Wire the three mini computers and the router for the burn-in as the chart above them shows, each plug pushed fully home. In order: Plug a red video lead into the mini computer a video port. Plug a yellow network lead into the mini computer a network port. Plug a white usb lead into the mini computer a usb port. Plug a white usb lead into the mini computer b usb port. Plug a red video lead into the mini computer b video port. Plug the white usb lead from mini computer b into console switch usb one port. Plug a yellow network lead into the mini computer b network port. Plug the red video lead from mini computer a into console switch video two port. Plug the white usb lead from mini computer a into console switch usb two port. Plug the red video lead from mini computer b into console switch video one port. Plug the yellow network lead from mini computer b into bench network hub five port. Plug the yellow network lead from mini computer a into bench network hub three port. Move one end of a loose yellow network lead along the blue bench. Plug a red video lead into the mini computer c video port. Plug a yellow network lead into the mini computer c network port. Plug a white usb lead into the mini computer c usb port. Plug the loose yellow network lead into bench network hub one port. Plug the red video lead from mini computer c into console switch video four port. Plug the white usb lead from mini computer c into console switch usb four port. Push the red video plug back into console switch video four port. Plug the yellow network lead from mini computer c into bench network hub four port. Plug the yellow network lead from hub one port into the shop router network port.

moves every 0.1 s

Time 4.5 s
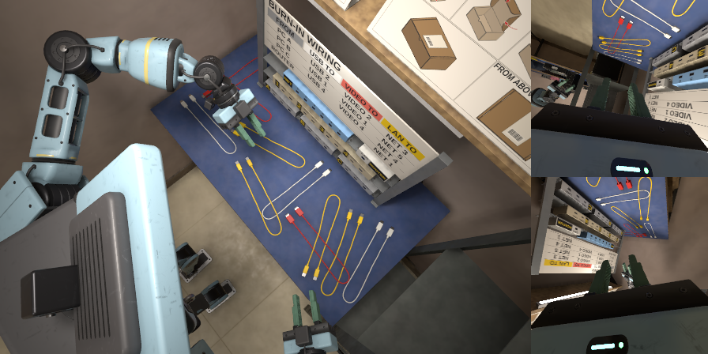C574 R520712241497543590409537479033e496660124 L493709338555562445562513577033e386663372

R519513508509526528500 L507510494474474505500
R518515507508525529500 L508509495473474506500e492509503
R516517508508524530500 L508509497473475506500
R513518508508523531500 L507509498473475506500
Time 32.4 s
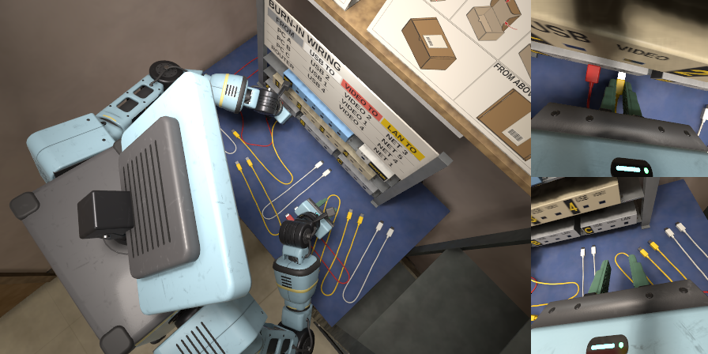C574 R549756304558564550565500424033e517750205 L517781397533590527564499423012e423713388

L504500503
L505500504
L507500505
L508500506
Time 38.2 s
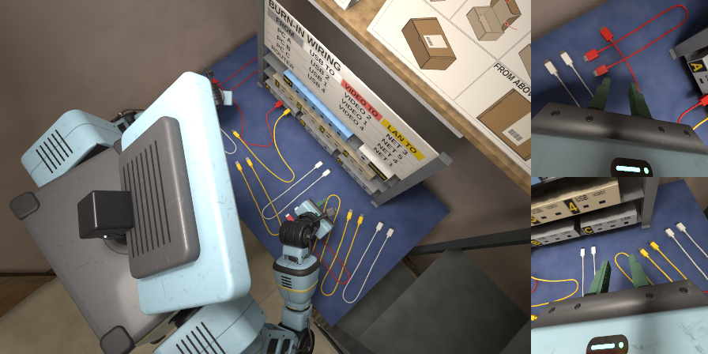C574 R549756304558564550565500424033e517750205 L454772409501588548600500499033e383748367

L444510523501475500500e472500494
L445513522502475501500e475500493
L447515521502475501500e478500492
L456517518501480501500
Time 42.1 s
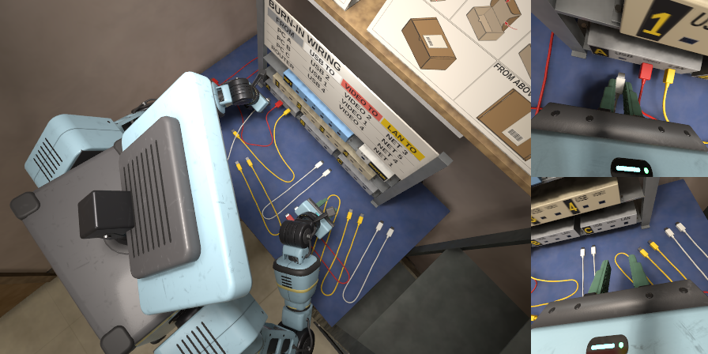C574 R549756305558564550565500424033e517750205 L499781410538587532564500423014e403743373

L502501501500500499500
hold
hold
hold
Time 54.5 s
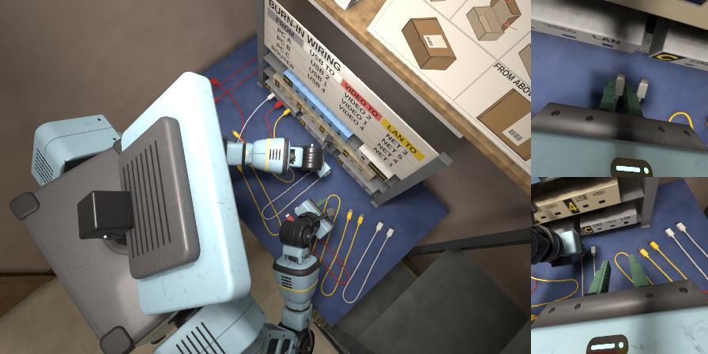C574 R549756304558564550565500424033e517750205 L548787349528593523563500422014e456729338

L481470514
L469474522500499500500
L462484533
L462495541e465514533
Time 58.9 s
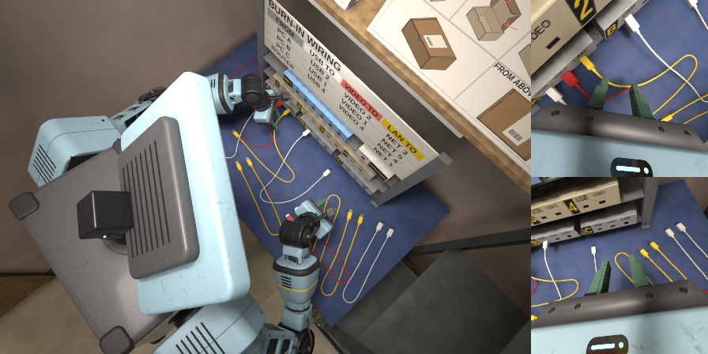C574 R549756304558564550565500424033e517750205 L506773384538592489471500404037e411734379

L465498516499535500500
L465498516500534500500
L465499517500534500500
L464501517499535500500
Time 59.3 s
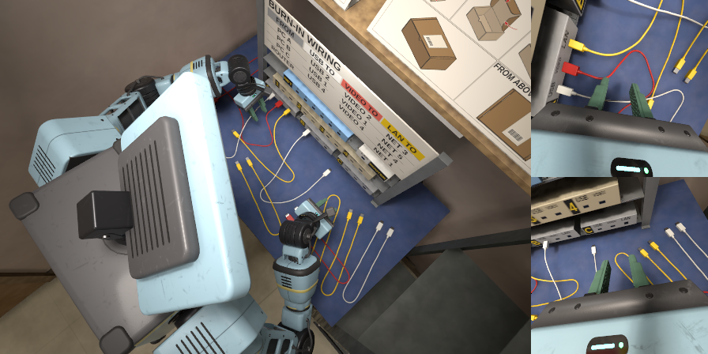C574 R549756304558564550565500424033e517750205 L491773391528592471428500431037e402729385

L464502518499535500500
L464502518500535500500
L464502518500535500500
L464502519500535500500
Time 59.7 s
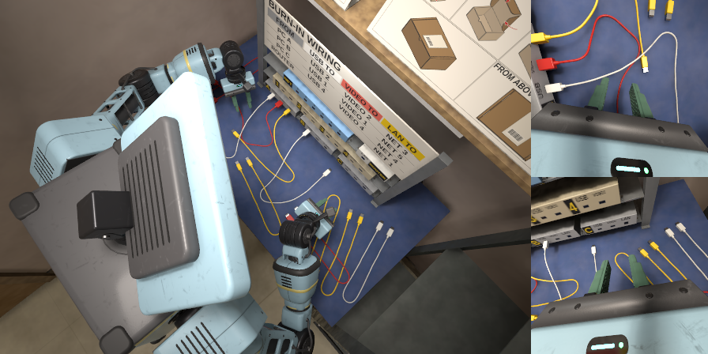C574 R549756304558564550565500424033e517750205 L476773399511591460403501476037e399724389

L464503520500535501500
L464505520499535501500
L464506521499535501500
L464507522500534501500
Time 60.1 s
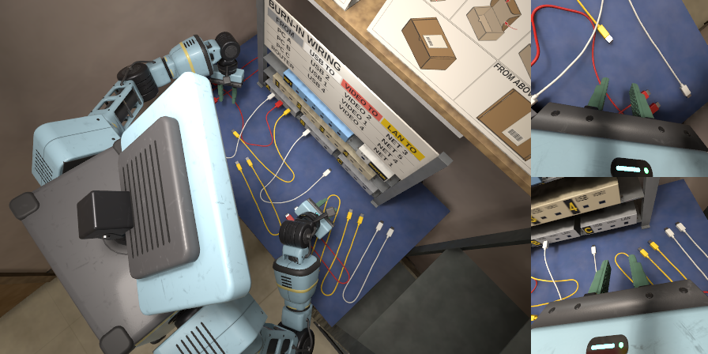C574 R549756304558564550565500424033e517750205 L460776408489591459404500526037e400719391

L465509522500534500500
L467511521500533500500
L474514517500523501500
L482516513500512501500
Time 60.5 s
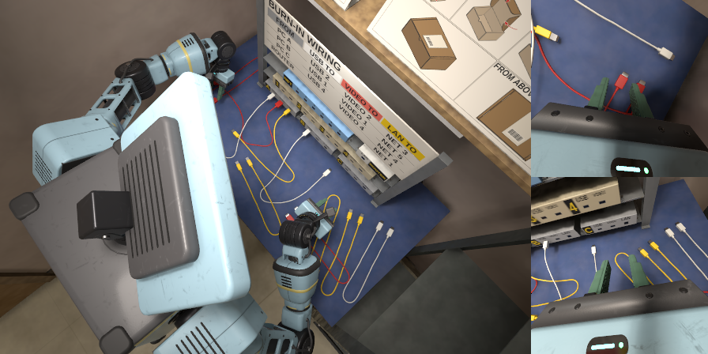C574 R549756304558564550565500424033e517750205 L448781416474591467421500561037e399717393

L491511507500505500500
L497504502
hold
hold
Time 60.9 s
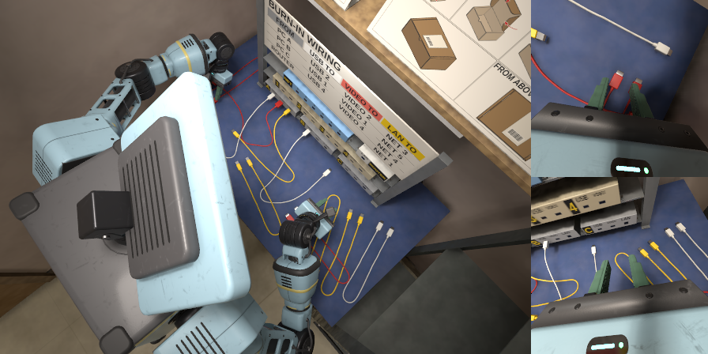C574 R549756304558564550565500424033e517750205 L446783417474591467423500564037e398718392

L499509495503500498500
L498518492505500497500
L498520493504500497500
L499515497
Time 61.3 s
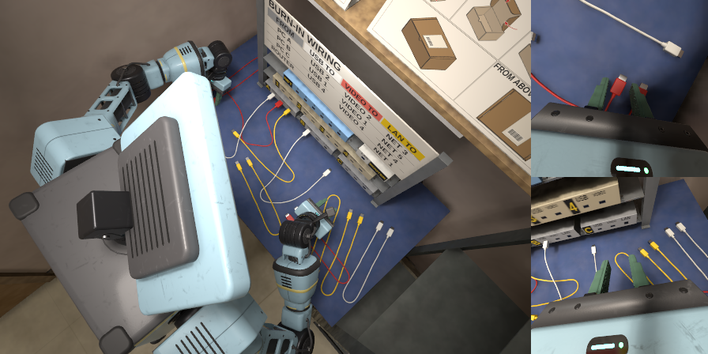C574 R549756304558564550565500424033e517750205 L446789415477593472423500564037e394720391

L500510499
L501506500500500500462
hold
hold
hold
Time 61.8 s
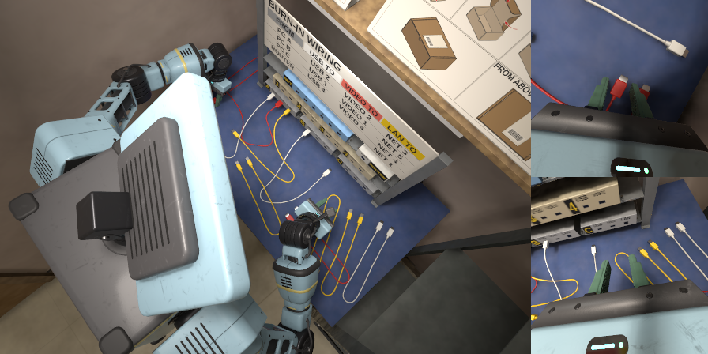C574 R549756304558564550565500424033e517750205 L446791415477593472423500564037e394721391

hold
hold
hold
hold
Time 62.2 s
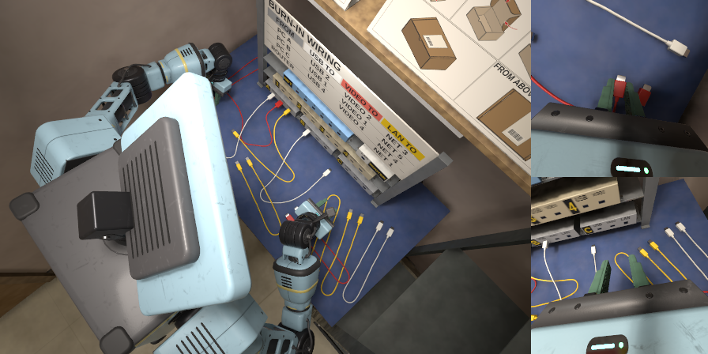C574 R549756304558564550565500424033e517750205 L446791414477593471423501564019e395721391

L499501500501499500500
L503493497501495500500
L509484493500490500500
L519479486499480500500
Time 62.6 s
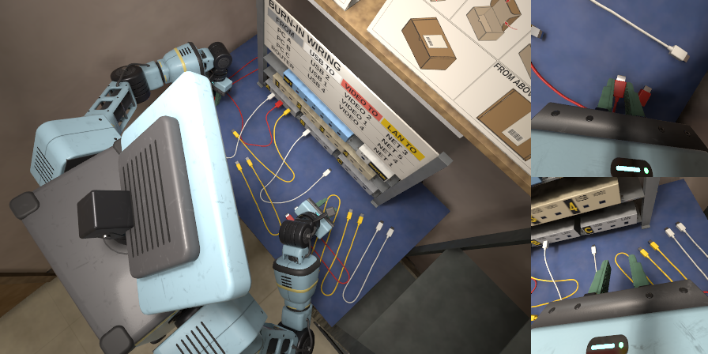C574 R549756305558564550565500424033e517750205 L448788413479593471418500558018e393721391

L527482480499471500500
L531486477499466500500e501503498
L532489476499465500500e500504498
L534492476499465500500
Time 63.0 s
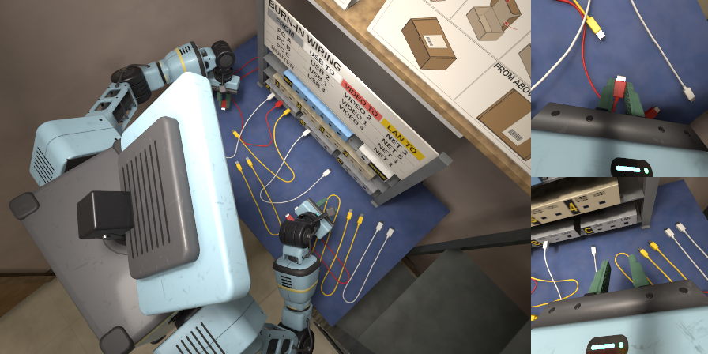C574 R549756305558564550565500424033e517750205 L460781404495593464401500514018e394722390

L535494475499465499500
L536494476499465499500
L536496476499465499500
L537497477499465499500
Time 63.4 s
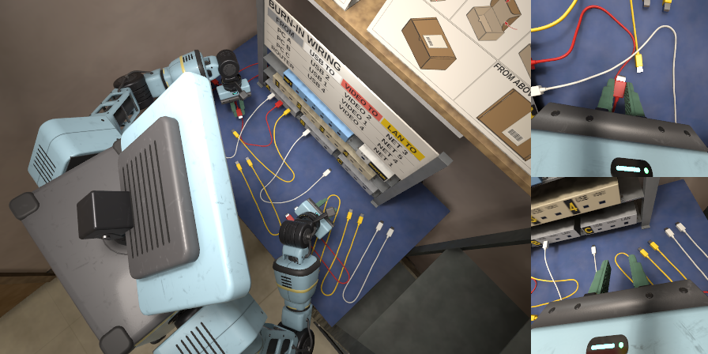C574 R549756304558564550565500424033e517750205 L475779394514592465407500464018e395727388

L537497477499466499500
L537498477499465499500
L537498478499465499500
L537499478499465499500
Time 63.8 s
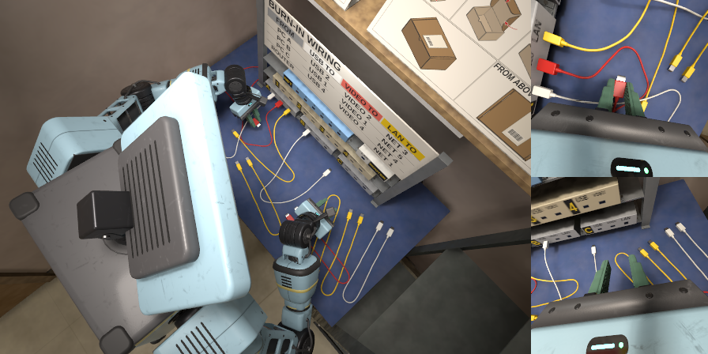C574 R549756305558564550565500424033e517750205 L489778385529592474432500427018e399732383

L537499478499465499500
L537500478500465499500
L537501479500465499500
L537501480500465498500
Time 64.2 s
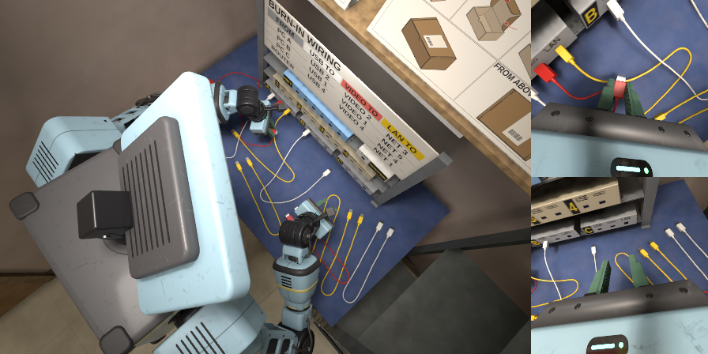C574 R549756305558564550565500424033e517750205 L507778375540591493483500401018e409739375

L536501481500465498500
L537502481500465499500
L537503482500465499500
L538503483500465499500
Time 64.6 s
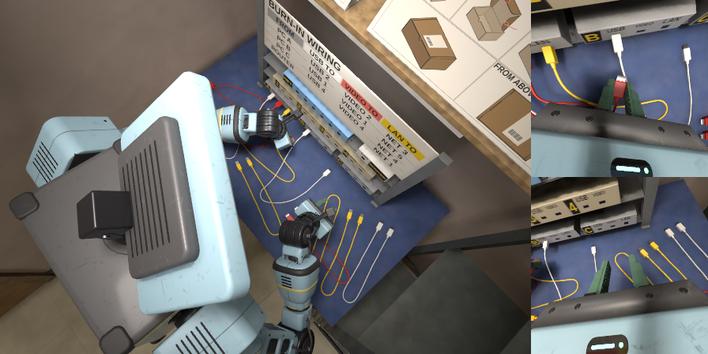C574 R549756305558564550565500424033e517750205 L523779367540591514534499406018e425743362

L537504485501467499500
L533505491501478500500
L527506497500489500500
L515504501
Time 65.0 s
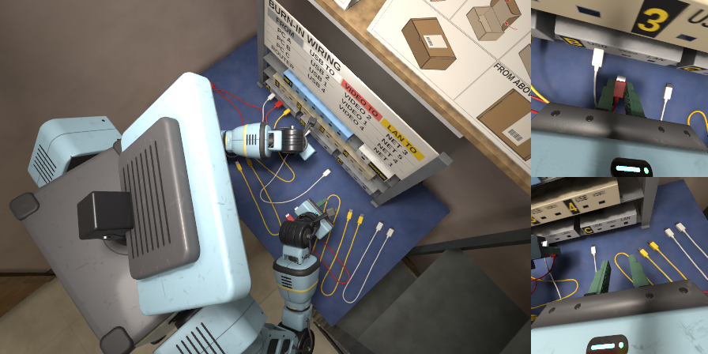C574 R549756304558564550565500424033e517750205 L538781362533591527563500423018e442738350

hold
L500500500500500500500
L500500500
hold
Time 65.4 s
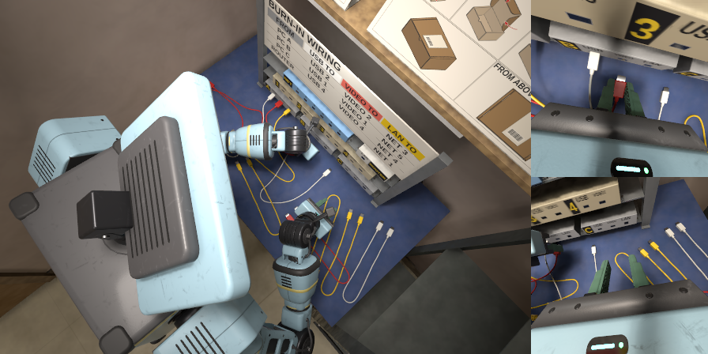C574 R549756305558564550565500424033e517750205 L539781363533591527564500423018e444738349

hold
hold
hold
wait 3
L503501505
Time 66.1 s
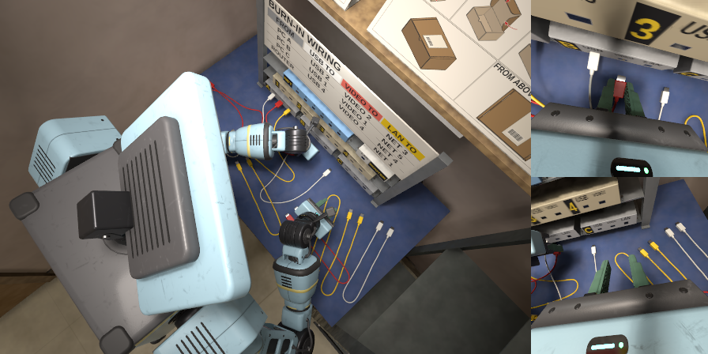C574 R549756304558564550565500424033e517750205 L539781363533591527564500423018e444738349

L507501510
L509500510
L508500508
L506500506
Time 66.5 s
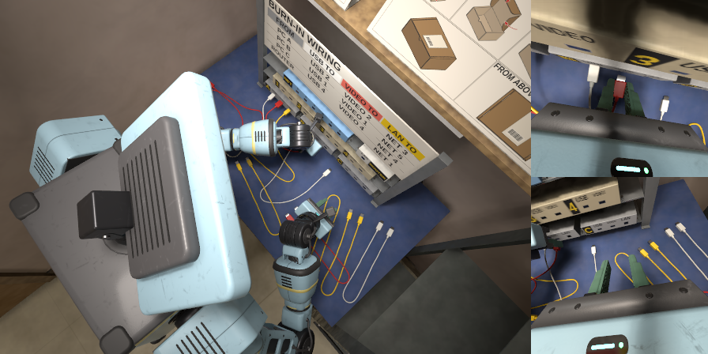C574 R549756304558564550565500424033e517750205 L542782367532591527564500423018e447735350

L504499504
L504499503
L504500503
L504500503
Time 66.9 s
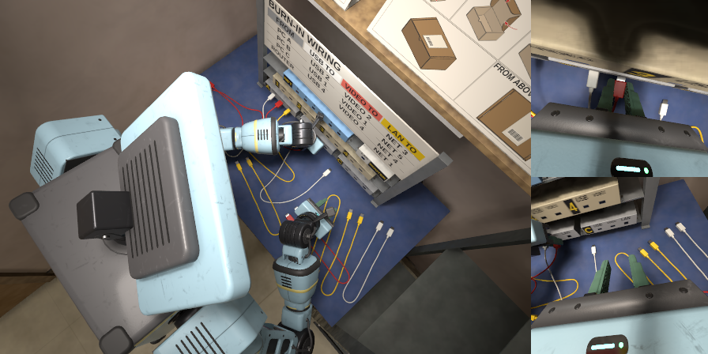C574 R549756304558564550565500424033e517750205 L544781368532591527564500423018e448733349

L505500504
L507500506
L508500507
L509500507
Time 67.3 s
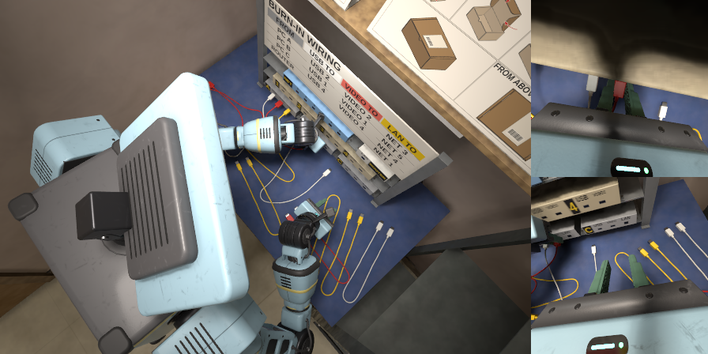C574 R548756304558564550565500424033e517750205 L545781369531591526564500423018e450731349

L509500507
hold
hold
hold
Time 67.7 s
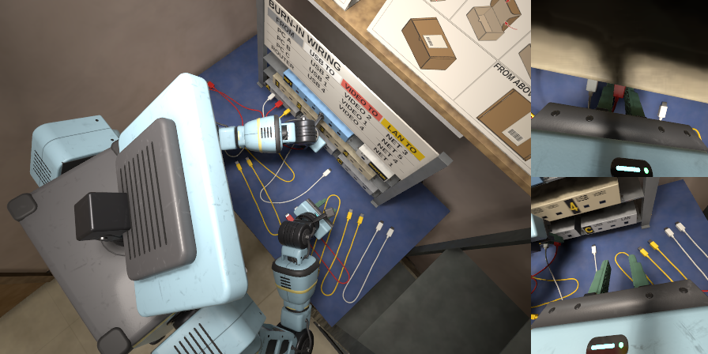C574 R548756304558564550565500424033e517750205 L545781369531592526564500423018e451730349

L504500503
L499500500502500497511
L499500499
L499501499
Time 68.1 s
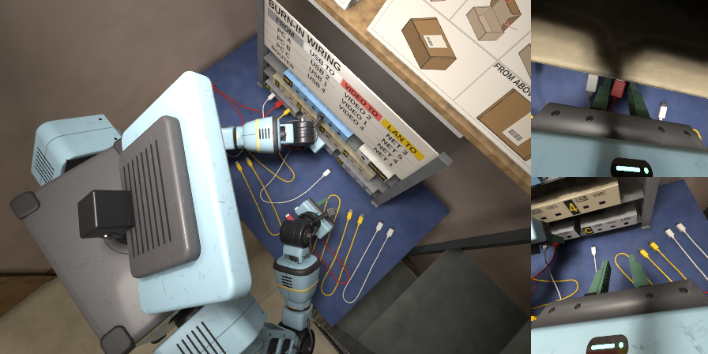C574 R549756305558564550565500424033e517750205 L545781369533590527564499423029e449732349

L499501499
L499499498500501500508
L495491492500502500500
L492483482501505499500e489508506
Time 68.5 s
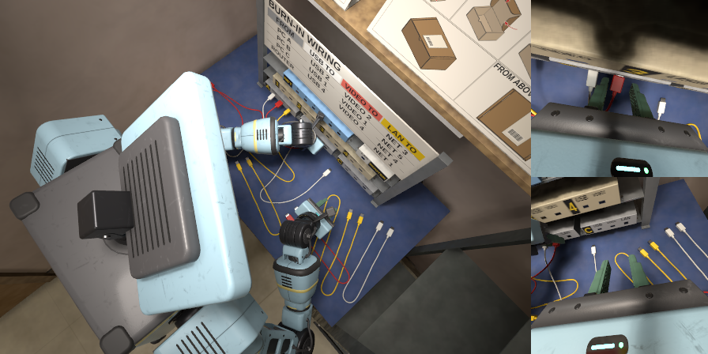C574 R549756305558564550565500424033e517750205 L543779366534590526562499422037e448733350

L499479465502514498500e492507502
L511483452502523497500e499504495
L523498447502527496500e507501488
L529513452502527496500
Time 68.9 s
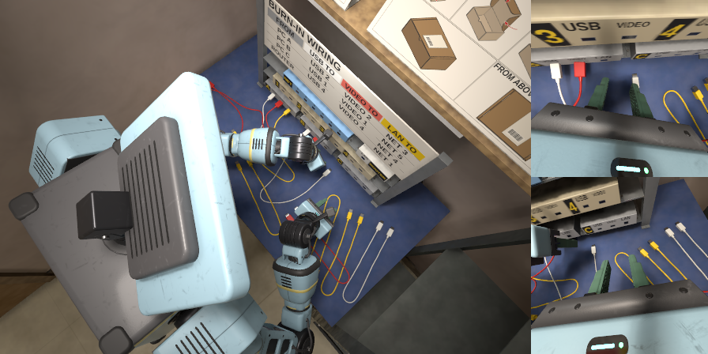C574 R549756304558564550565500424033e517750205 L547774349544588518538500408037e447735348

L522522468501519497500
L512523484500509498500
L505516494
L502505499500501500500
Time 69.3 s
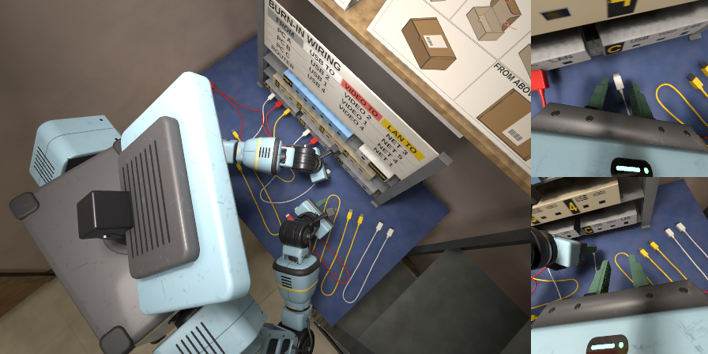C574 R549756305558564550565500424033e517750205 L554782340549586511521500402037e450735343

hold
hold
hold
L500500500
L502505500
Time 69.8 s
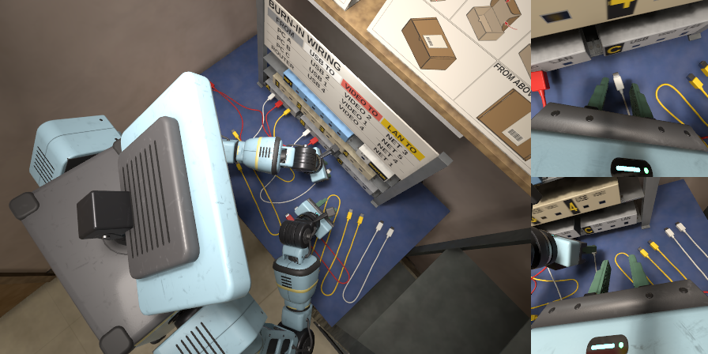C574 R549756305558564550565500424033e517750205 L554783340549586510521500402037e450734343

L507514501
L508518502
L505517501
L501513500
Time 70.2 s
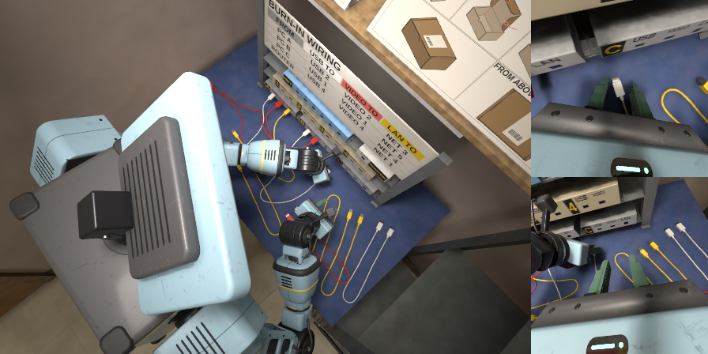C574 R549756304558564550565500424033e517750205 L557790340549587510521500402037e453733340

L500508500
L500503500500500500462
hold
hold
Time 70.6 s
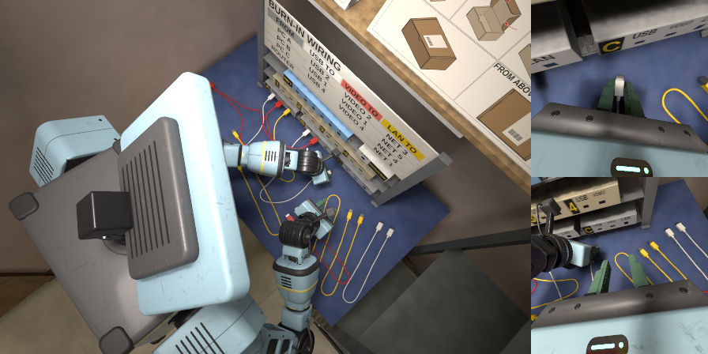C574 R549756304558564550565500424033e517750205 L557790340549586510521500402015e453733339

hold
hold
hold
L498496504
L494484507500499500500
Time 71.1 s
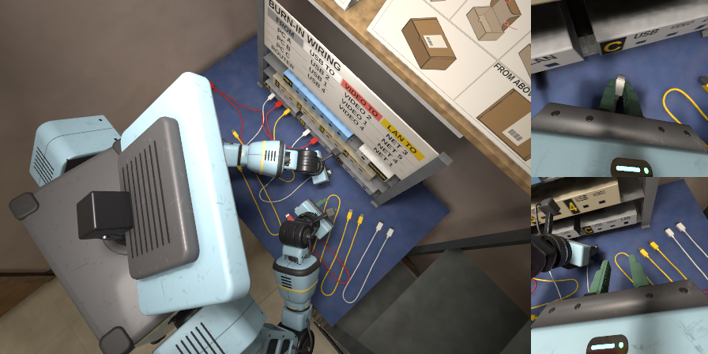C574 R549756304558564550565500424033e517750205 L556790341549587510521500402015e453733340

L486472514500496500500
L475467524500493500500
L467468532500491500500
L463472537500490500500e470510531
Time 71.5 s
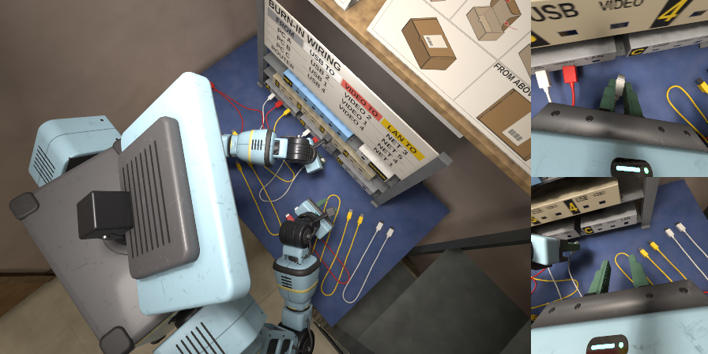C574 R549756304558564550565500424033e517750205 L547777350548586515529500404014e443738349

L461476539500489500500e470507530
L460479540500489501500
L460481540500490501500
L461483542500490500500
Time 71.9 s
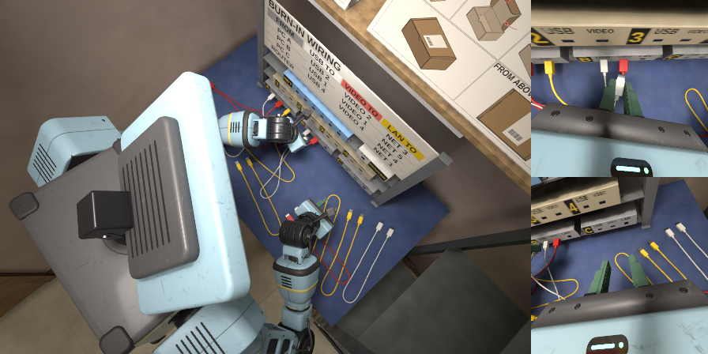C574 R549756304558564550565500424033e517750205 L530768367545586522543500410014e431740361

L461485543500490500500
L461486544500489500500
L463488546500489501500
L466489548500490501500
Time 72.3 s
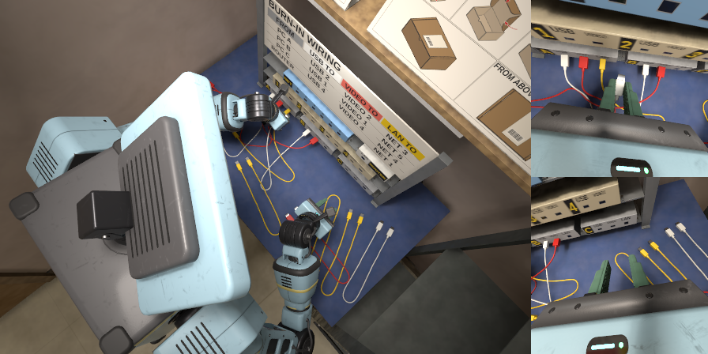C574 R549756304558564550565500424033e517750205 L514762385542586529557500418014e418741369

L474493544500492500500
L487498535500494500500e489493513
L497501523
L500501510
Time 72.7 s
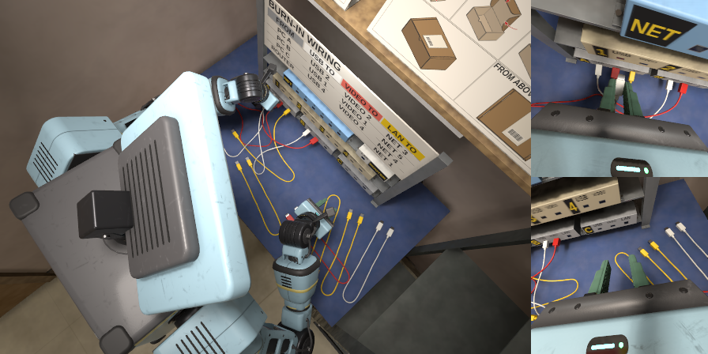C574 R549756304558564550565500424033e517750205 L507760401538587532564500423014e413738375

hold
L500500500
hold
L502500503
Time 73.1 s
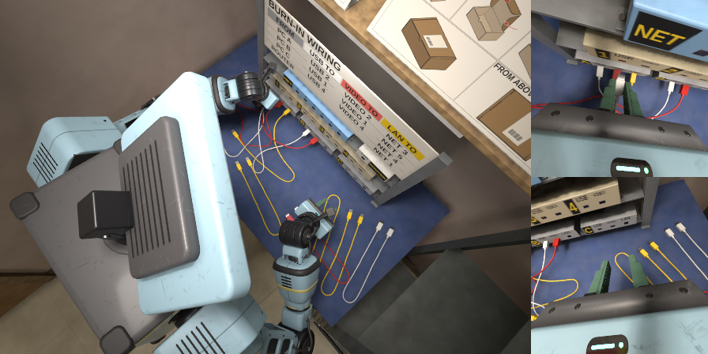C574 R549756304558564550565500424033e517750205 L507760401539586532564500423014e413738375

L505499508500500499500
L507499511
L507500510
L507500507
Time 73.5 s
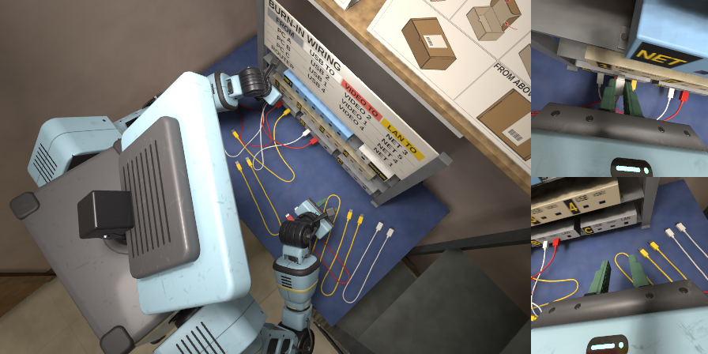C574 R549756305558564550565500424033e517750205 L509760405539586532564499423014e415737376

L505500504
L504500503
L503500503
L504500504
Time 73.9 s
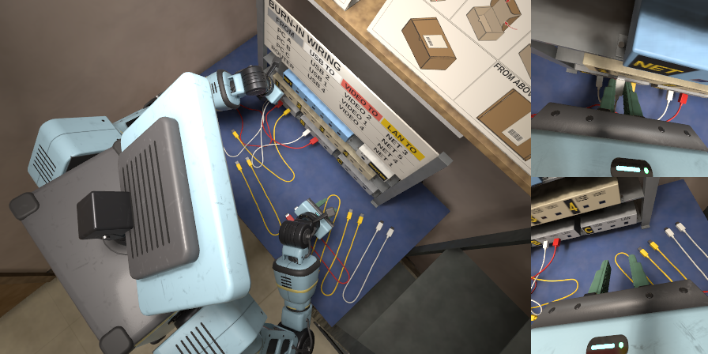C574 R549756304558564550565500424033e517750205 L511760406539586532564499423014e417736376

L506500506
L507500507
L508500508
L509500509
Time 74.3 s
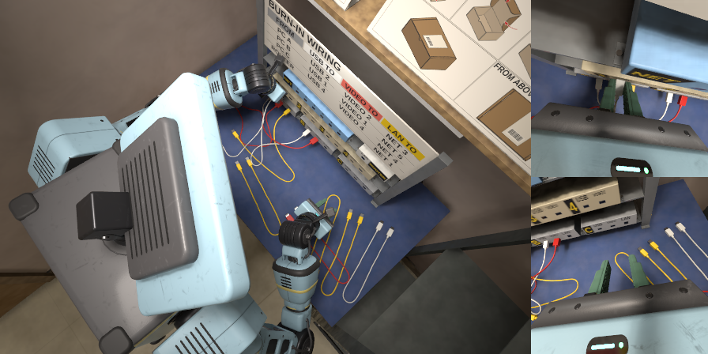C574 R548756304558564550565500424033e517750205 L512760407538587531564500423014e419735376

L508500508
L509500509
hold
hold
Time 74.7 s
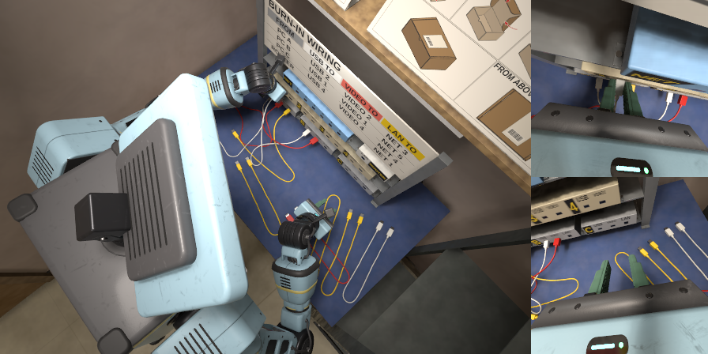C574 R548756304558564550565500424033e517750205 L512760407537588531564500423014e420734376

L503500504
L498500500502500497511
L498500499
L497502498
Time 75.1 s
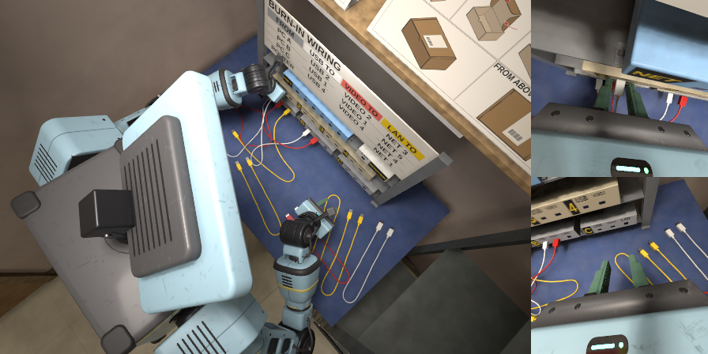C574 R549756305558564550565500424033e517750205 L512760407539586532564499423025e418735376

hold
L499498499501500500504
L494493495
L487487490500500500500
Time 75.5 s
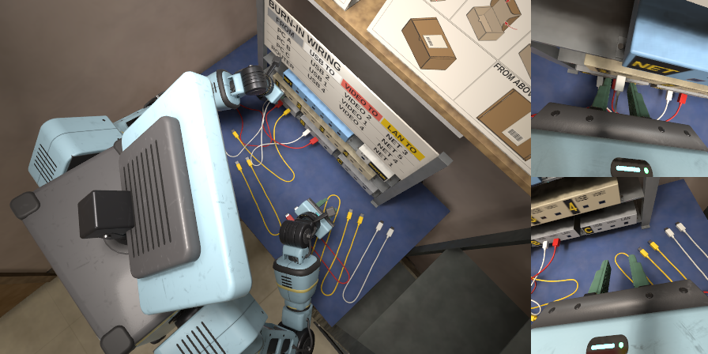C574 R549756305558564550565500424033e517750205 L511759406539586533564500423029e416736376

L478481482
L473480477
L475484479
L481491485
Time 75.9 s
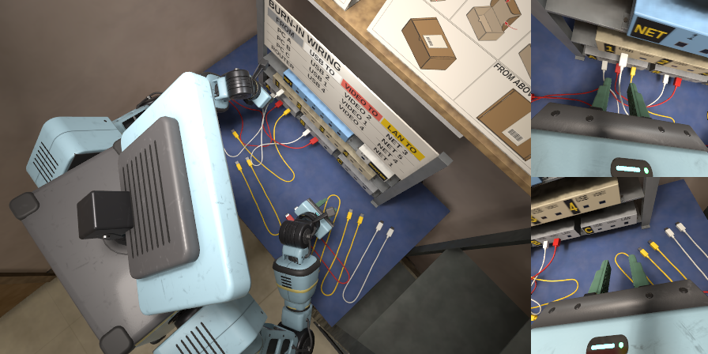C574 R549756304558564550565500424033e517750205 L499750397540586533564500423029e409738376

L490496492
L497499497
hold
hold
Le498497503
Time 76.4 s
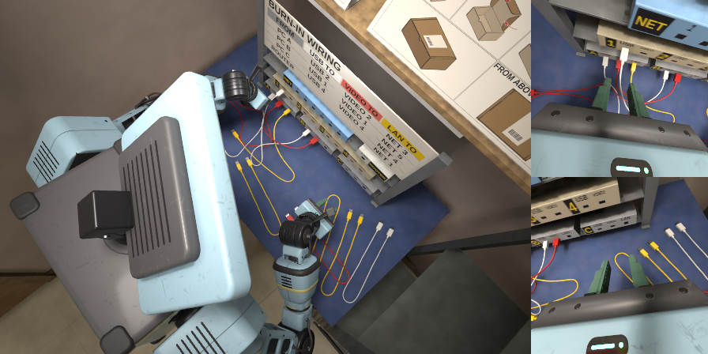C574 R549756304558564550565500424033e517750205 L498750396539586532564500423029e408738376

Le494489511
Le491480519
Le490476522
L500500500e491475522
